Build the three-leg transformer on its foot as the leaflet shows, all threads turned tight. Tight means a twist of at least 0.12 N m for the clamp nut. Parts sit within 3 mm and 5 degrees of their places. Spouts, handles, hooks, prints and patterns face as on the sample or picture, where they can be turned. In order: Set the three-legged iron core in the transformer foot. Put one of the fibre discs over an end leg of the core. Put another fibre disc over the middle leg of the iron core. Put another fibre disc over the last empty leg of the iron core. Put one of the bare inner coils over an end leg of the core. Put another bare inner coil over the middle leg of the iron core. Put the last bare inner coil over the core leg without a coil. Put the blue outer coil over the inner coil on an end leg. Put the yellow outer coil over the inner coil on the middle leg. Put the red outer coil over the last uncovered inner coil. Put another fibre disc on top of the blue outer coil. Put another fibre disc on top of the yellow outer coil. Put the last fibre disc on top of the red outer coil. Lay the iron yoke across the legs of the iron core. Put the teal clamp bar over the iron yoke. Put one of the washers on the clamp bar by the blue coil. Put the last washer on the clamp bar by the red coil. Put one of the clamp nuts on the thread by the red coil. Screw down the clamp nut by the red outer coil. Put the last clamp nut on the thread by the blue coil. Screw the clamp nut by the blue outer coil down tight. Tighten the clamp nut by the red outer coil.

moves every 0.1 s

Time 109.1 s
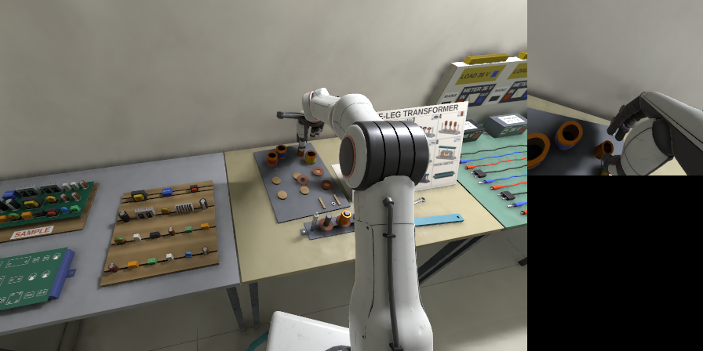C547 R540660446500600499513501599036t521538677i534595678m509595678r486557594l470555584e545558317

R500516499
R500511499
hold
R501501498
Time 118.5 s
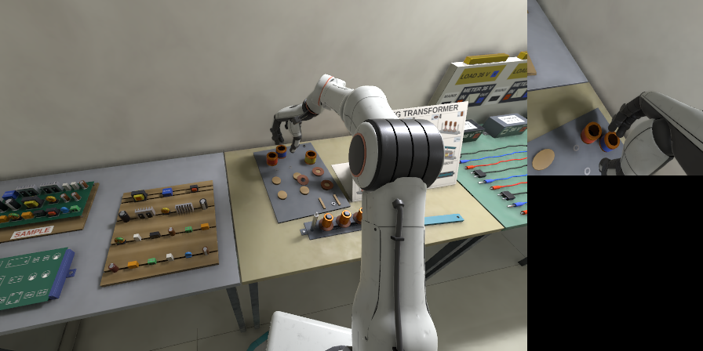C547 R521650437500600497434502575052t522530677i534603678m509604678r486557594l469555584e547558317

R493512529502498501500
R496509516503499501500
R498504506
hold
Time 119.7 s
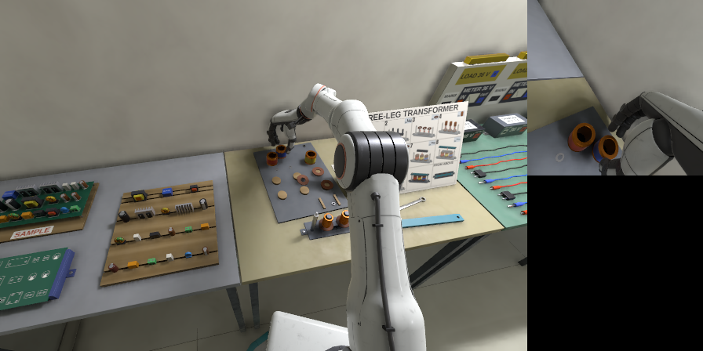C547 R519662445499600499433500574052t522530677i534603678m509604678r486557594l469555584e546569325

R500511499
hold
R501500499
R501498499
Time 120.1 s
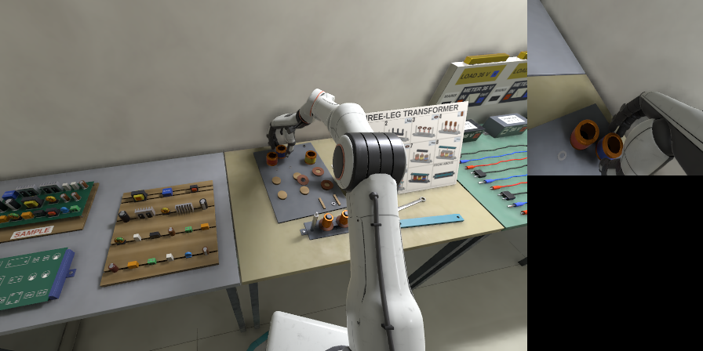C547 R519665445499600499433500574052t522530677i534603678m509604678r486557594l469555584e546570326

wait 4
R501498499
hold
hold
hold
Rt500507500i500494500m500494500
hold
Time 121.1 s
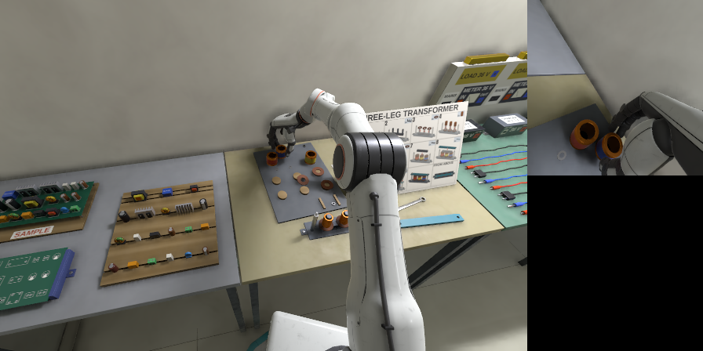C547 R519665445499600499433500574047t522533677i534600678m509601678r486557594l469555584e546570326

Rt500507500i500494500m500494500
Rt500500499i500494500m500494500
Ri500497500m500499500
Rt500507499i499497499m499497499r500500499l501500499
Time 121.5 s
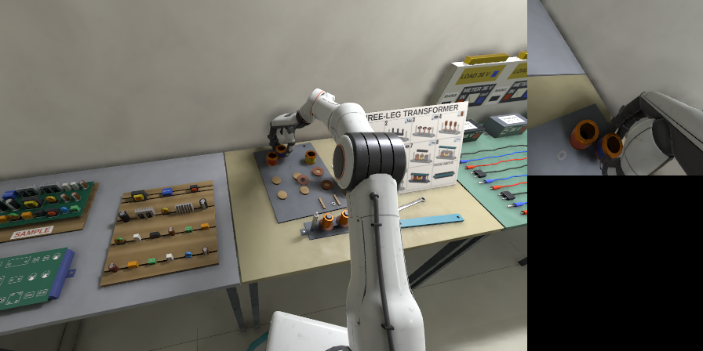C547 R519665445499600499433500574042t521533676i534595679m509596678r486557594l469555584e546570326

Rt501517497i499496498m499496498r500500496l501501496
Rt502521496i499494498m499492497
Rt501513498i500495499m500494498r500500496l501501496
Ri499494499r500500496l501501497
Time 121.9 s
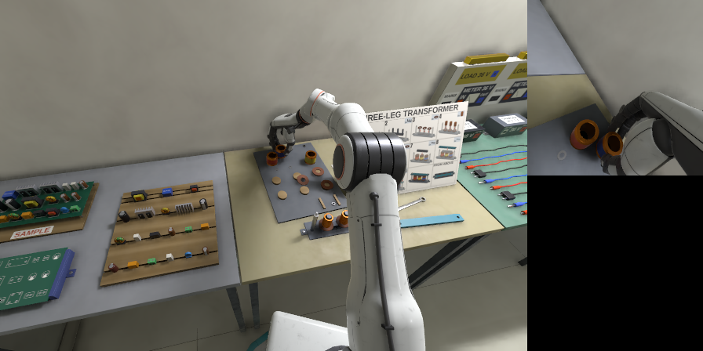C547 R519665445499600499433500574038t522537677i534596678m509597678r486557589l470557580e546570326

Rr500500496l501501497
Rt501512497r499501496l500501497
Rr499501496l500501497
R502494496
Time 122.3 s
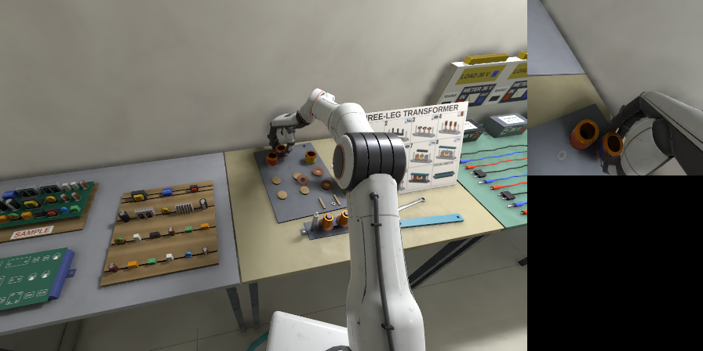C547 R519665445499600499433500574038t522537677i533596678m509597678r486558584l470558576e546570326

R505486492r500501496l500501497
R511479483t501513497i500493498l500501497
R520477471500501500500t501515496i499492498m500492497r500501497
R526480462t501516496r500502498
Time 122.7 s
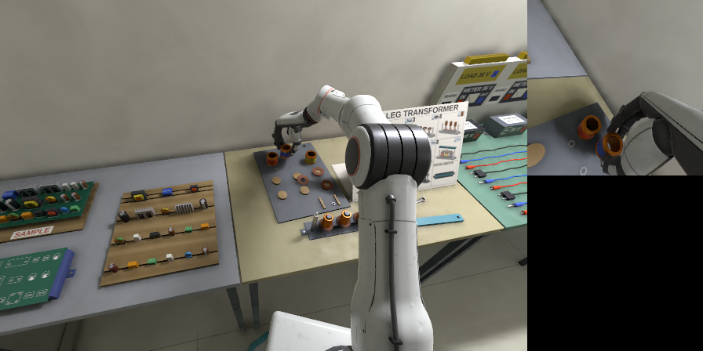C547 R525657437499600500434499575038t522537676i534596678m509597678r486559580l469559573e548561319

R529484458499501500500t501517496i499492498m500491497
R530488457499501500500r499502499
R530489457499501500500
R531490457498501500500
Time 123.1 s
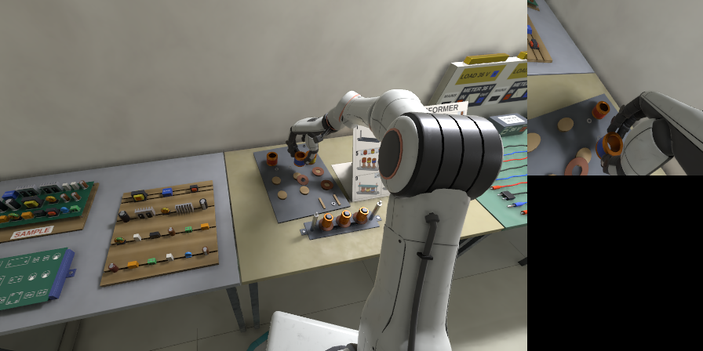C547 R537652419499600501435499576038t521537676i534596678m509596678r485561579l469559572e552547304

R531490458498501500500
R531490458498501500500
R531490457498501499500
R531491458498501499500
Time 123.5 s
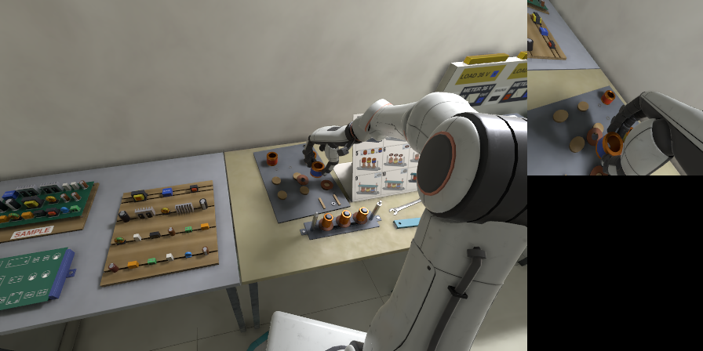C547 R551649401499600501437499577038t521537676i534596678m509596678r485561579l469559572e555539290

R531491458499501500500
R532491458499501500500
R532490458498501500500
R532490459498501500500
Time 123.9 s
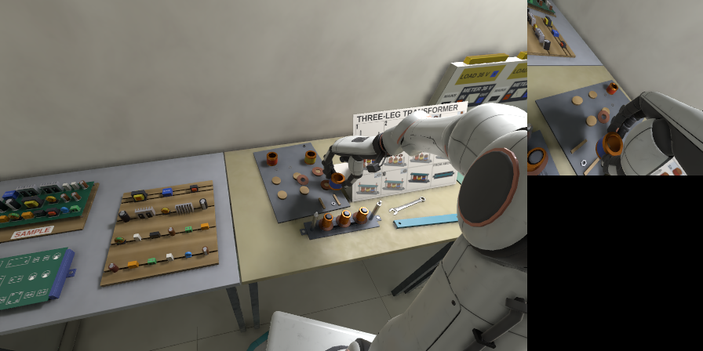C547 R564645384499600501438498579038t521537676i534596678m509596678r485561579l469559572e556534276

R533491459498501499500
R533492460498501499500
R532494461498501500500
R527498467498501500500
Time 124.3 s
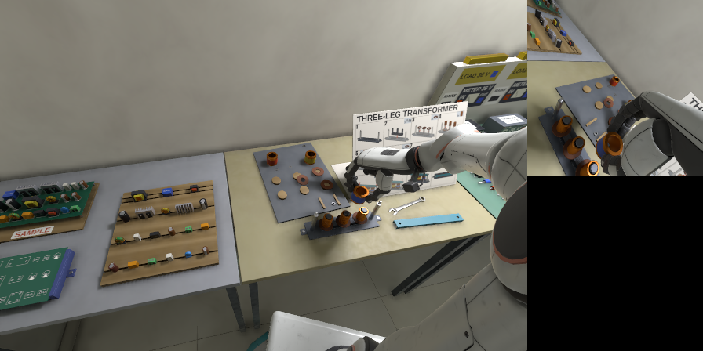C547 R578642367499600501440498580038t521537676i534596678m509596678r485561579l469559572e555531266

R518504477
R510505488
R505503495
hold
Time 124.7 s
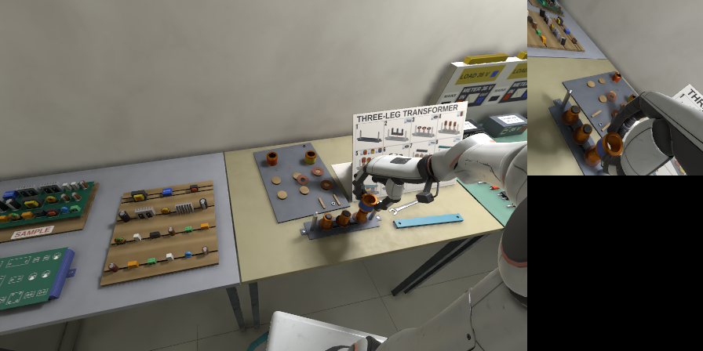C547 R582644362499600500440499580038t521537676i534596678m509596678r485561579l469559572e555531264

hold
hold
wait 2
R499499500
hold
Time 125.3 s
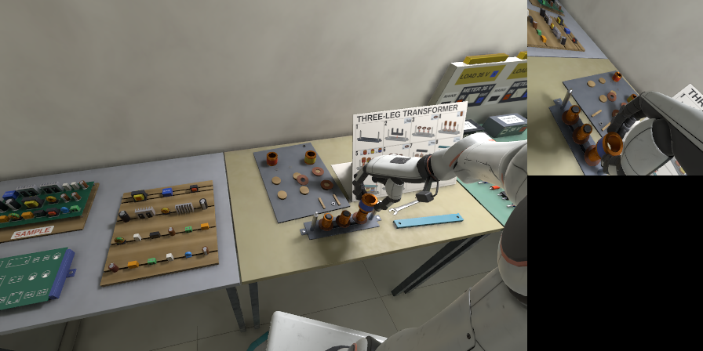C547 R581644363499600500440500580038t521537676i534596678m509596678r485561579l469559572e555531265

hold
hold
R501504498
R501509498
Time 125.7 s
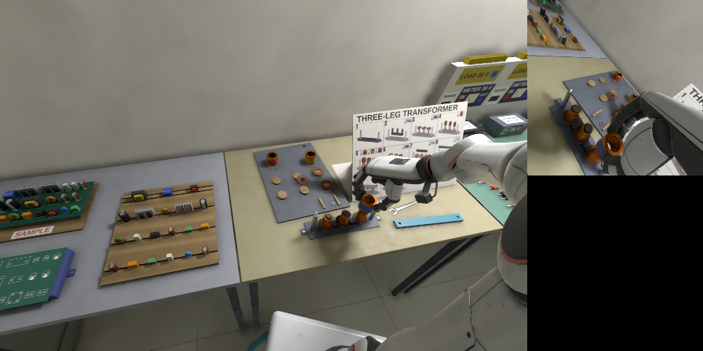C547 R582646362499600500440500580038t521537676i534596678m509596678r485561579l469559572e555531265

R501511498
R500510499
R500511499
R500514499
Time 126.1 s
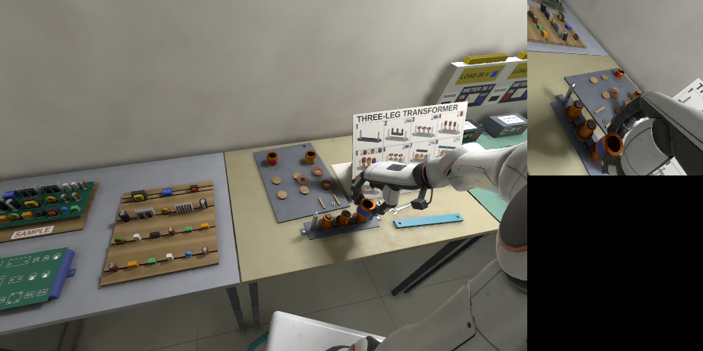C547 R582651362499600499440500580038t521537676i534596678m509596678r485561579l469559572e557532267

R500518499
R500519500
R500514500
R499509499
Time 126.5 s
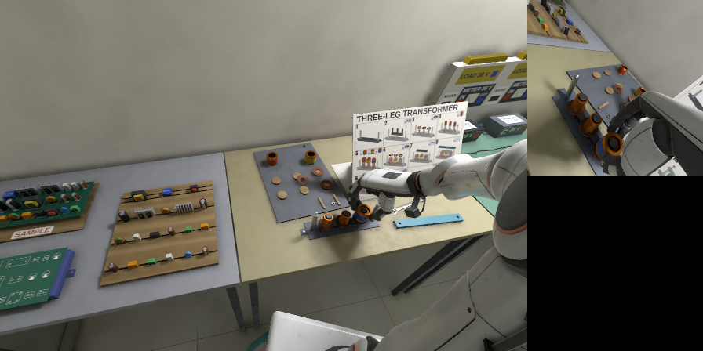C547 R582659362499600499440500580038t521537676i534596678m509596678r485561579l469559572e560533271

hold
R500500499
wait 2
Rt502513498i499494499m500494498
Rt501504499i500498499m500498499
Rt500499500i500501500m500501500
Rt500499500i500501500m500501500
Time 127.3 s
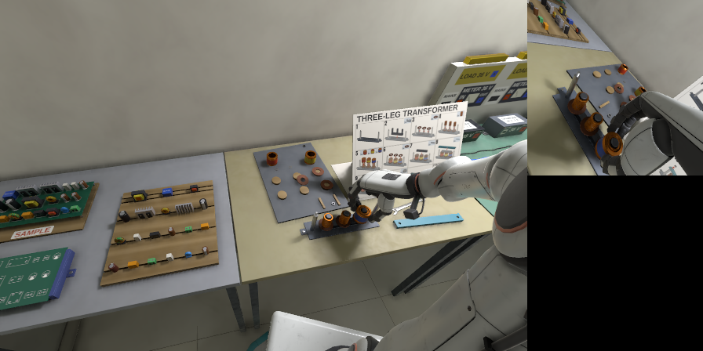C547 R582659362499600500440500580041t522535677i534597678m509598678r485561579l469559572e560533271

Rt500499500i500502500m500502500
Rt500498500i500502500m500502500
Rt500495500i500505500m500505500r500499502l500499502
Rm500504500r501496504l500500504
Rt500497500r500497509l500498504
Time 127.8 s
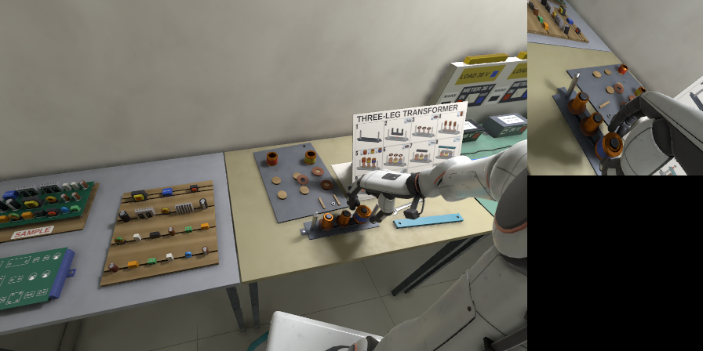C547 R582659362499600500440500580051t521531677i534602678m509603678r486558583l469559575e560533271

Rr500499506l501497508
Rr500500504
Rr500500503l500500504
Rr500500503l501500503
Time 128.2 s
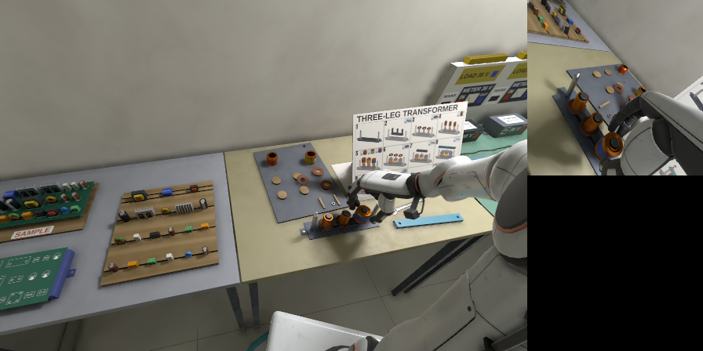C547 R582659362499600500440500580051t521530677i534602678m509603678r486557589l469556582e560533271

Rr500500503
Rr500500503
R499498499t500499500i499501500r500500503l501500501
R499489500500501500500
R496479501500502500500
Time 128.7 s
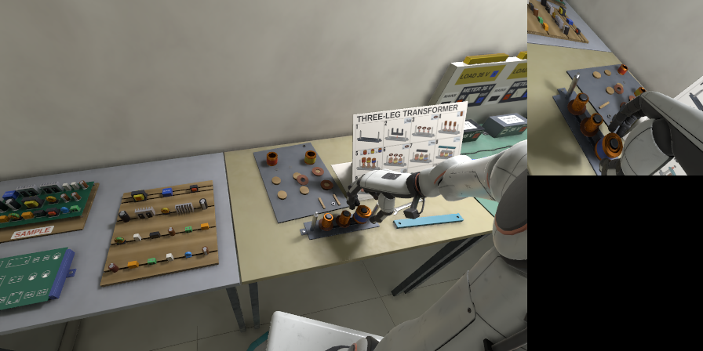C547 R581658362499600500440500580052t521530677i533603678m509603678r486557593l470556584e559533270

R485472508500504500500
R473472516500506500500
R464476524500507500500
R461480530500508500500
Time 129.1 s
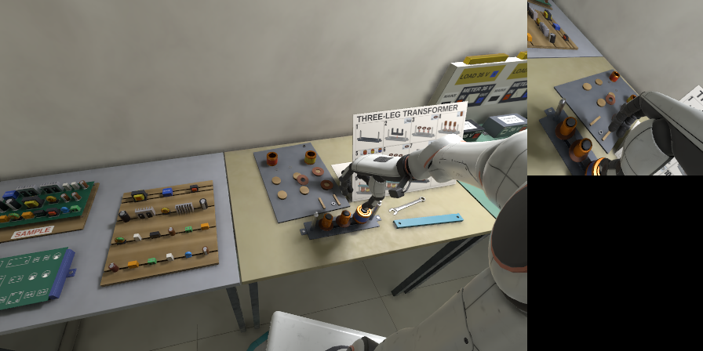C547 R571647369499600499447500585053t521529677i533603678m509603678r486557594l470556584e553531265

R462484536501508500500
R464486540501508500500
R468490542501508500500
R471491546502509501500
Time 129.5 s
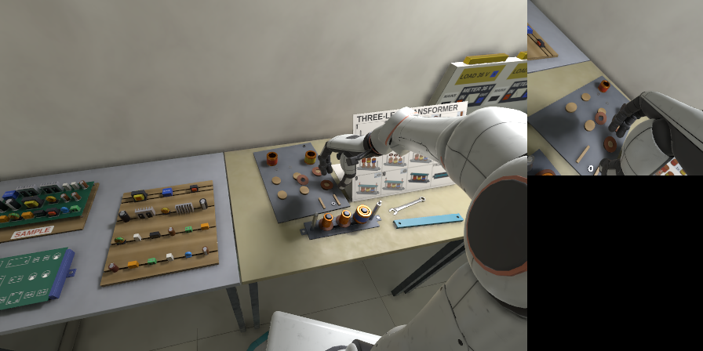C547 R556641385500600498458502591053t521529677i533603678m509603678r486557594l470556584e551531269

R476493549502509501500
R481495551502508500500
R487498553502508500500
R492501554502508500500
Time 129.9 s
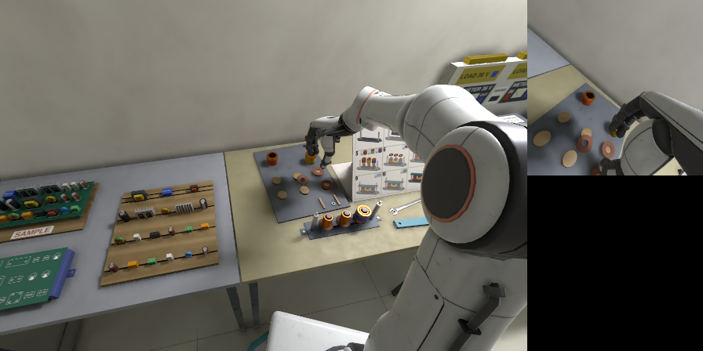C547 R547639407500600498470502595053t521529677i533603678m509603678r486557594l470556584e550536283

R498505555502509500500
R503511552502509500500
R507519547502508500500
R509526539502507500500
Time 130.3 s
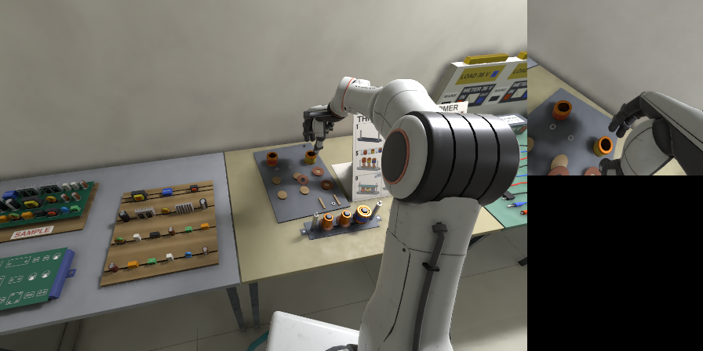C547 R547644430500600497482502598053t521529677i533603678m509603678r486557594l470556584e551545302

R508528524502505500500
R505524509502503500500
R503513501
R502505499
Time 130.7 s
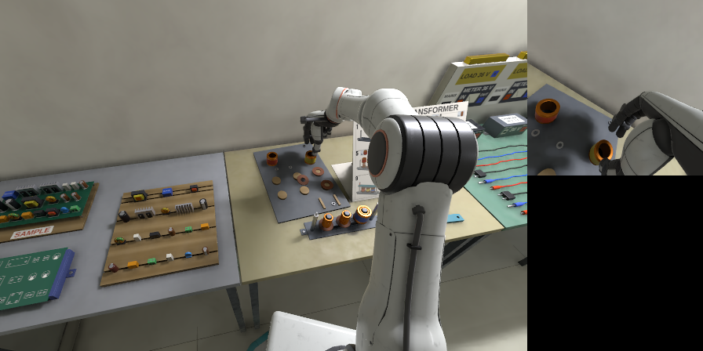C547 R549654436499600498487502599053t521529677i533603678m509603678r486557594l470556584e551551309

hold
hold
R501499499
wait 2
R502499499
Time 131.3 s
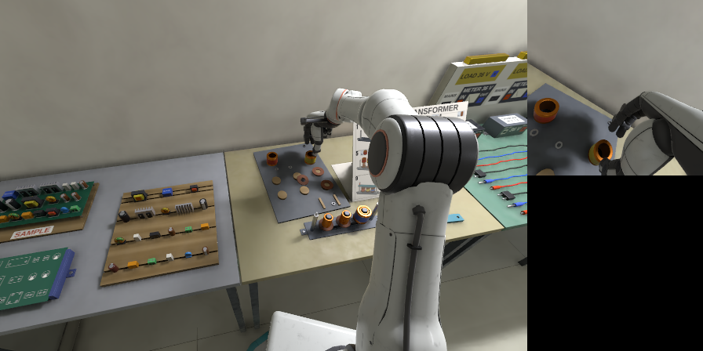C547 R549654436499600499487501599053t521529677i533603678m509603678r486557594l470556584e551551309

hold
hold
hold
R500507498
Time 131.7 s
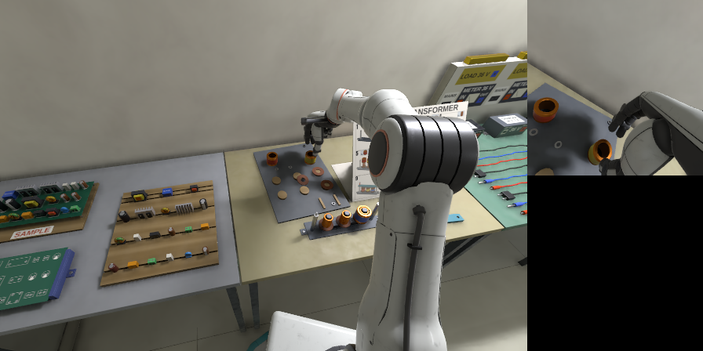C547 R549654437499600499487501599053t521529677i533603678m509603678r486557594l470556584e551551309

R500515498
R500520498
R500520499
R500516499
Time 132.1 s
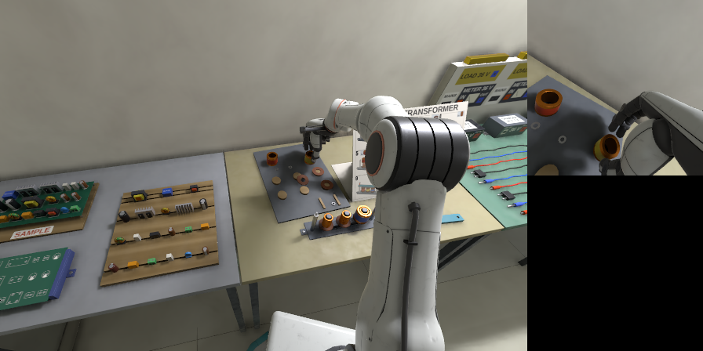C547 R549663436499600499487501599053t521529677i533603678m509603678r486557594l470556584e552553311

R500510499
R501504499
hold
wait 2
Rt500506500i500495500m500495500
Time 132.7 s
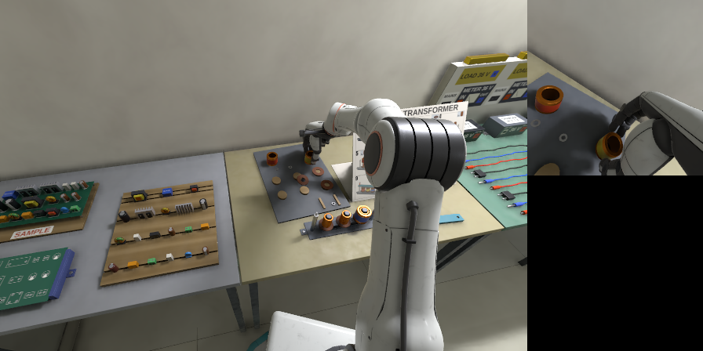C547 R549665436499600499487501599053t521529677i533603678m509603678r486557594l470556584e552554312

hold
Ri500495500m500495500
Rt500504500i500495500m500494500
Rt500499500i500495500
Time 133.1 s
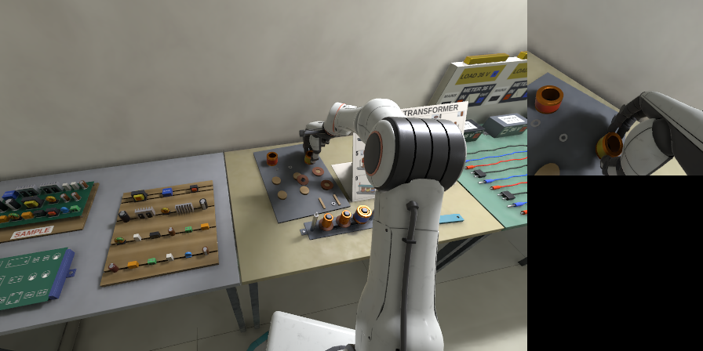C547 R549665436499600499487501599042t521535677i533597678m509598678r486557594l470556584e552554312

Ri500495500m499500500
Rt500505499i500499500m499498499
Rt501514497i500498499m500496498r500500497l500500497
Rt501516497i500497499m500494498r500500496l501500496
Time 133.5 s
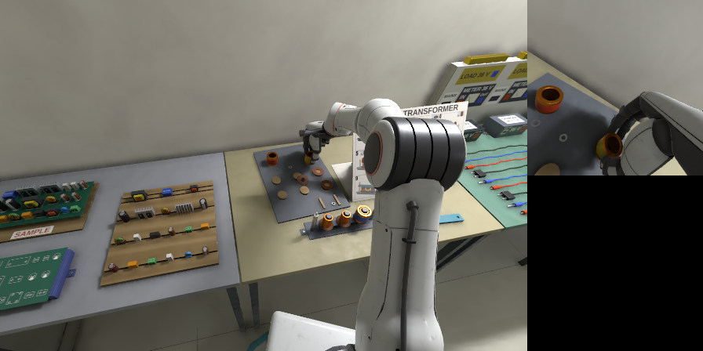C547 R549665436499600499487501599040t521535677i534596678m509596678r486557593l470556584e552554312

Rt501511498r500500496
Rt501512498i499495499r500500496l501501496
Rm500493498r500500496
Rr500501496l500501497
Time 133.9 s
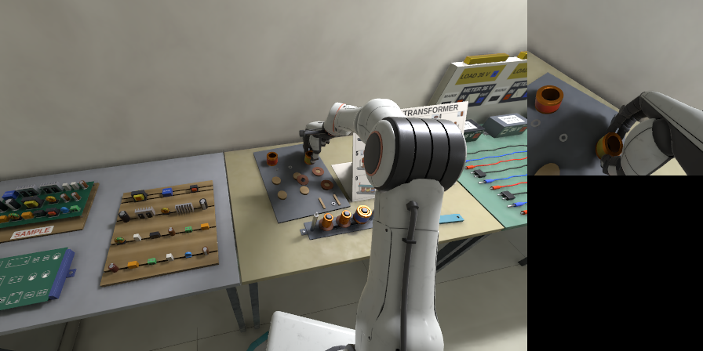C547 R549665436499600499487501599038t522536677i534596678m509596678r486557587l470557579e552554312

Rt501513497r500501496l500501497
Ri499494498r500501496l500501497
R499494497t501514497r499501496l500501497
R498484494500499500500r499501497l500501497
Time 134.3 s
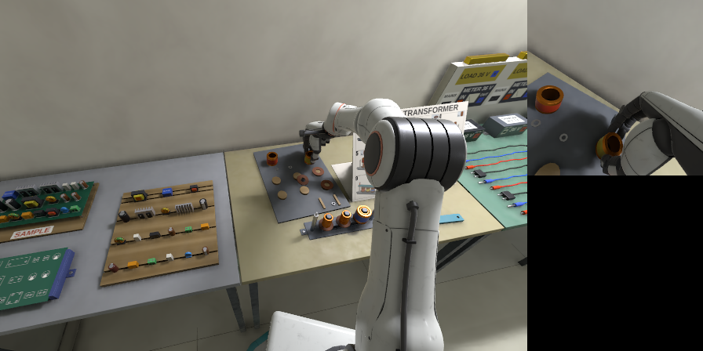C547 R549664436499600499487501599038t522536677i533596678m509596678r486558583l470558575e552553312

R495476484501498500500t501515496m500492497r499501497
R492472469501496500500t501517496i499493498m499491497r500502498l500501498
R491476455500496500500i499492498
R494482449499496500500r500502499
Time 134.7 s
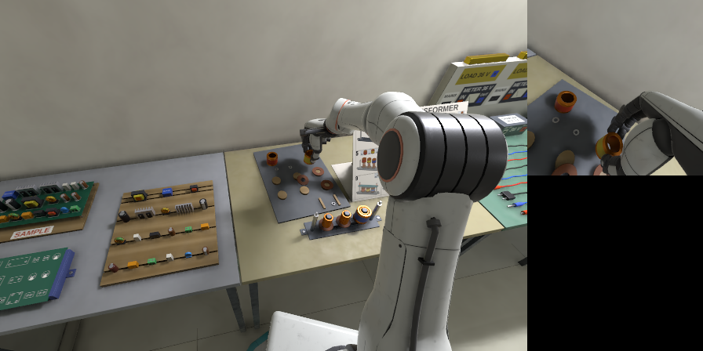C547 R546655424500600500483499599038t522537676i533596678m508596678r486560580l469559572e550544299

R499487447499495500500
R504487446499495500500
R508487446498495501500
R511487447498495501500
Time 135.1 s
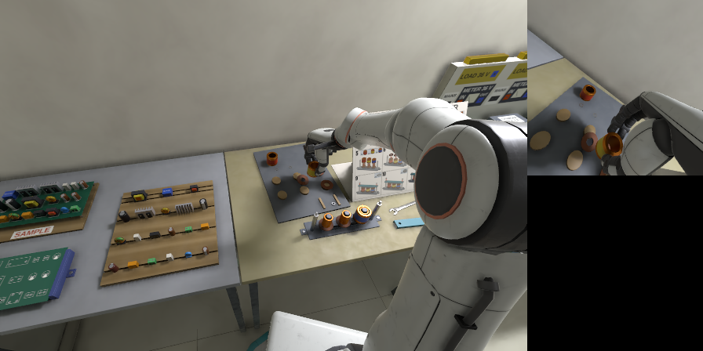C547 R547649401500600501476499597038t521537676i533596678m508596678r486561579l469559572e550534280

R515487448498495500500
R517487448498495500500
R520487450498495500500
R524488451498495500500
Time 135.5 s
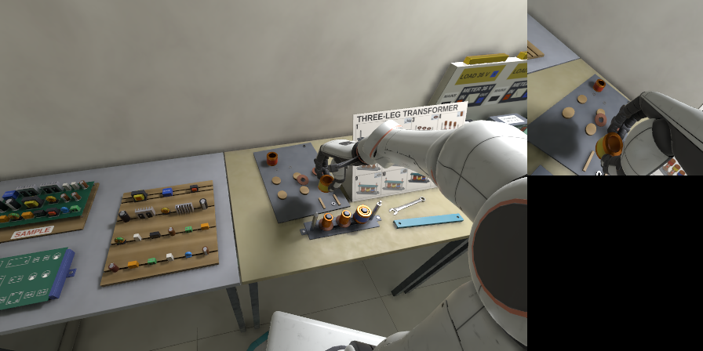C547 R554644380500600501469499595038t521537676i533596678m508596678r486561579l469559572e548530261

R526490453498495500500
R528493456498496501500
R524500465498497500500
R516508478498498500500
